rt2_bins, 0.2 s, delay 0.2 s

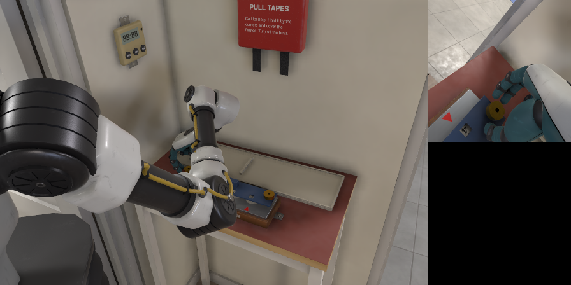R 480 -314 932, 1 0 -100, 34 94 0, 36, tips 15 21 124, 24 72 125, 6 72 125, -10 40 66, -21 39 60. Base. Camera -312 -335 1525, 84 -6 -54, -11 -99 -6

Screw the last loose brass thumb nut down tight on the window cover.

0 128 128 128 128 128 128 159 128 128 128 128 128 128 128 128 128 128 128 128 128 128 128 128 128 128
